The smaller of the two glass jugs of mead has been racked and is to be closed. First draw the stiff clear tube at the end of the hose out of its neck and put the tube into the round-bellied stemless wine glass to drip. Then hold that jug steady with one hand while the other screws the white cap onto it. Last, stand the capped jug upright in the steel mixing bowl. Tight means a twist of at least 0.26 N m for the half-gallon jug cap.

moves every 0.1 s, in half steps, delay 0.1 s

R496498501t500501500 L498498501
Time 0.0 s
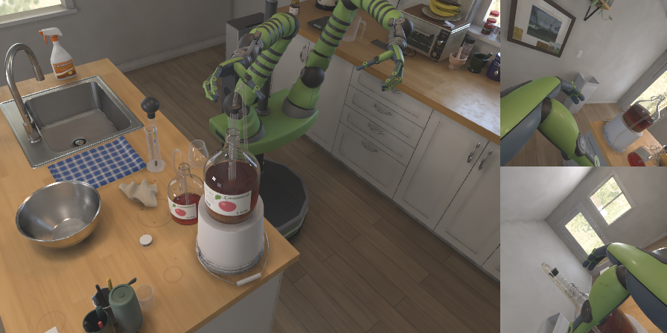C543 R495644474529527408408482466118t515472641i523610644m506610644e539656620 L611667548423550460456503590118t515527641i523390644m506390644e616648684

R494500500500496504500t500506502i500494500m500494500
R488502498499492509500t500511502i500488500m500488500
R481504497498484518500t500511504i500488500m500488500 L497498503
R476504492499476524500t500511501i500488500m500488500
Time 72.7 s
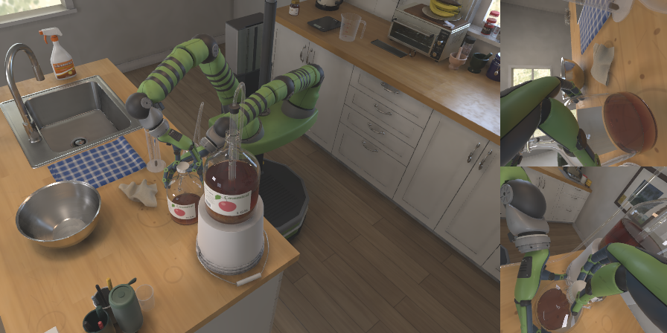C543 R450716479500600500597500474038t513514647i524567644m506567644e463656567 L452746482491564424599499487118t516532638i523387643m506386643e540711595

R502500506500604500500t504542497
R504500505499622498500t506541497m499484494
R504500505497626499500e503470617
R503500503497622499500
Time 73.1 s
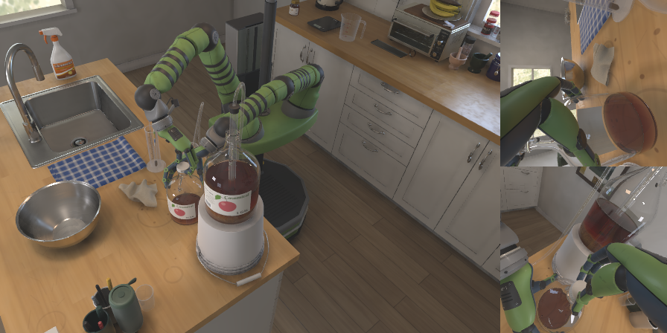C543 R451716479500600501566501425037t513515647i524567644m506568644e462650584 L452746482491564424599499487118t516532638i523387643m506386643e540711595

R503500503496614500500
R503500503496604501500
R503500503496598501500t507541497i496474490
R503500501498594501500 Lt502483507
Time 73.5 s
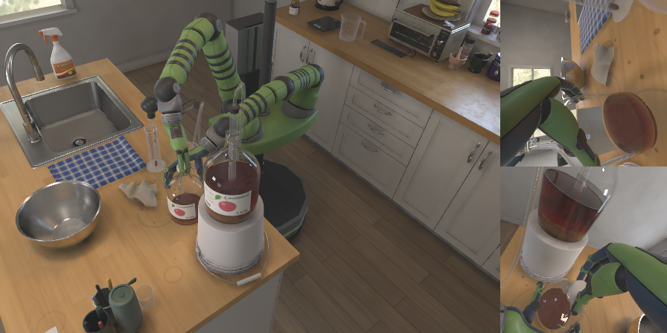C543 R451716479500600501514501401037t514515647i524567644m506567644e465648595 L452746482491564424599499487118t515532638i523387643m506386643e539711595

R504500500498592501500
R504500500498590501500
R504500500496590501500
R503500501498590501500
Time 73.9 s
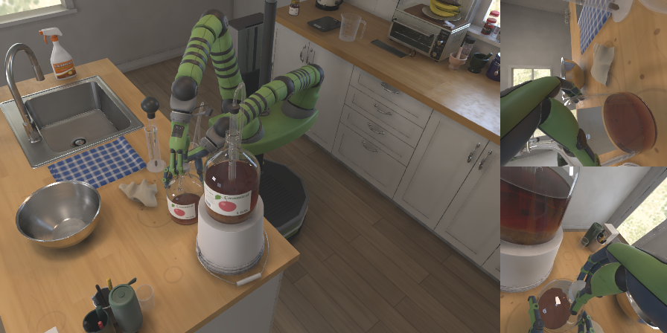C543 R451716479501600501466501406037t515515647i523567644m506567644e472646597 L452746482491564424599499487118t516530639i523387643m506386643e539711595

R503500501498586501500
R502500499498580501500
R500500500499572503500
R501500502499564503500 Lt502486505
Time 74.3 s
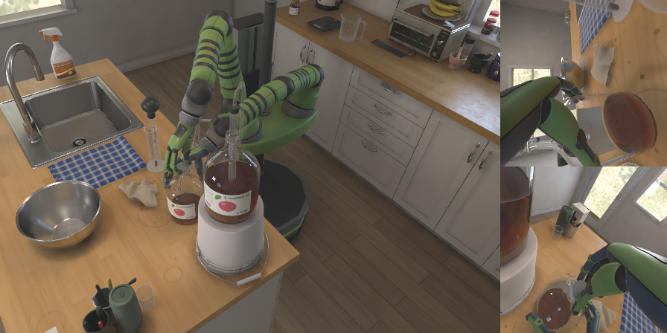C543 R452716479501600500430501429037t511515646i524567644m506568644e475646593 L452746482491564424599499487118t516530639i523387643m506386643e539711595

R499500503499552503500t510541498
hold
Rt513540498
hold
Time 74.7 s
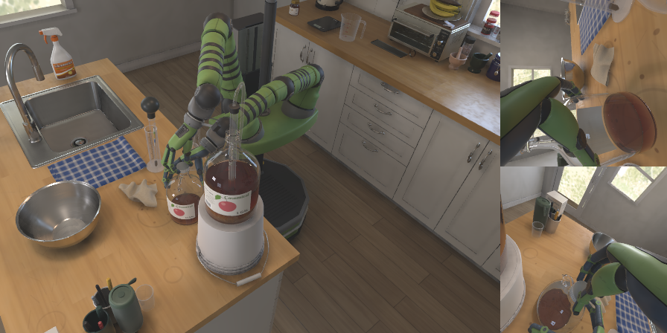C543 R452716478500600500417500445037t511516647i524566644m506569644e474646590 L452746482490564424599499487118t515531638i523387643m506385643e540711595

hold
Rt512540498m499482493
hold
Rt506520501i498487496m500491497 Lt502494504i499507502m500505501
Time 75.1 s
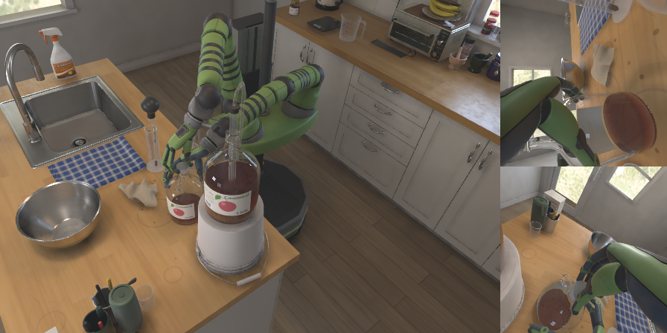C543 R452716479500600500416500445037t513516647i524566644m505569644e474646590 L452746482490564424599499486118t515531638i523386643m506385643e540711595

Rt499500500i500499500m501500500 Lt500501500i500501500m500501500
Rt499499500i500501500m500501500 Lt500501498i500499499m500499499
Rt500499500i500502500m500501500 Lt500502498i500498499m500498499
Rt501499500i499502500m500502500 Lt500500499i500498499m500498499
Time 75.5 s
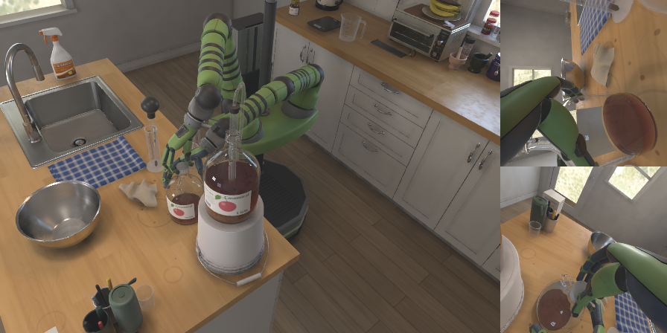C543 R452717479500600500416500446042t512512647i525568644m506571645e474646590 L452747482490564424599500487118t515531638i523386642m506384642e540711595

Rt501499500i499502500m500503500 Lt500497502
Rt502492499i499509499m500507499 Lt500496503
Rt502490498 Lt500502500i500496498m500496497
Rt502493499 Lt500505498i500494496m500495496
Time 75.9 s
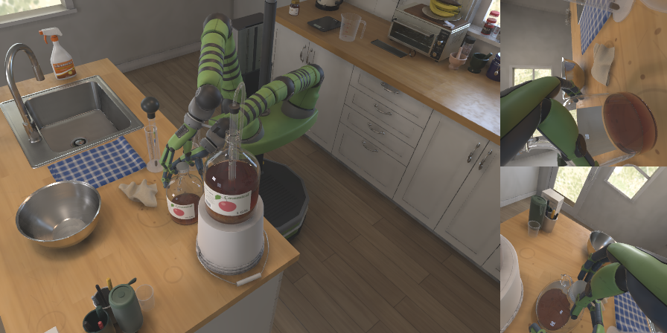C543 R451717479500600500415500447057t514505646i523576644m506577644e474646589 L452747482490564424599500487118t515529640i523384641m506383641e540711595

Rt501499500i500501500 Lt500507497i500496497m500497497
Lt500506497
Rm500499500
hold
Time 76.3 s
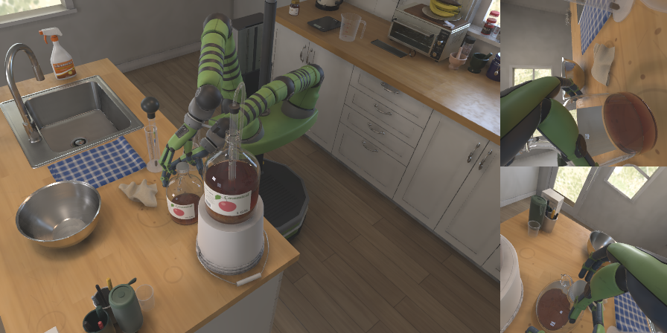C543 R451717479500600500415500447059t515504646i523578644m506578644e474646589 L452747482490564424599500487118t515537636i523380638m506380638e540711595

hold
Lt500501499
hold
R501486502
R501464504499500498500
R498452507493498494500e516494518 L502492510
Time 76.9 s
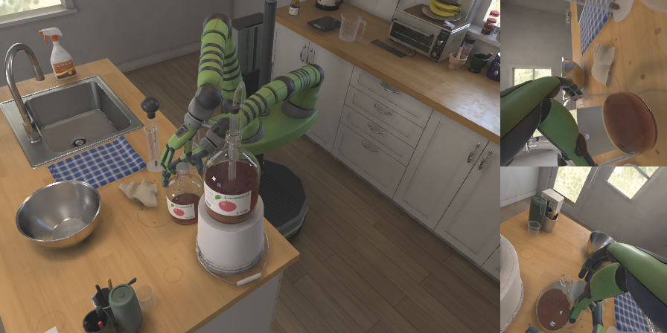C543 R452715479500600500416500447058t515504646i523578644m506577644e474646590 L452747482490564424599500487118t515535637i523380638m506380638e540711595

R492456512483494485500 L502482523
R486468518474488478500 L505466541
R481480523466486473500 L508452559
R479488523462484470500 L510442569
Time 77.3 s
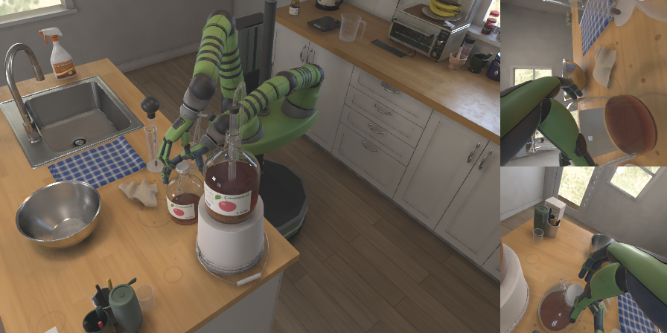C543 R451710480510599490418502442058t515504646i523578644m506577644e478645597 L452743487490564424599500487118t515535637i523380638m506380638e543702597

R477492524460486469500 L512440573
R476496522460486469500 L510448563
R475498523460486469500 L509460544
R476504522462486468500 L505472524
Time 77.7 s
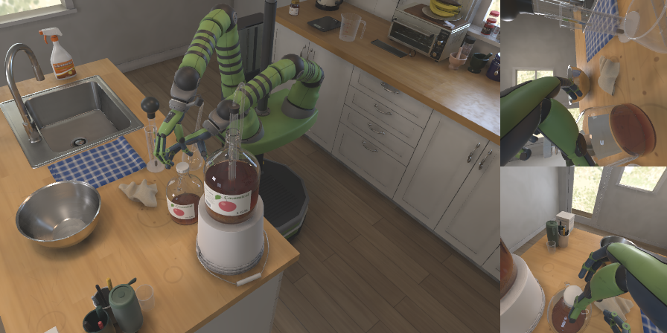C543 R448709482528591471424503435058t515504646i523578644m506577644e477644608 L454735496490564424599500487118t515535637i523380638m506380638e548688603

R476510522462486468500 L504484511
R478518520462486470500e420524553
R477522518464486469500e410530549
R480524514468490474500
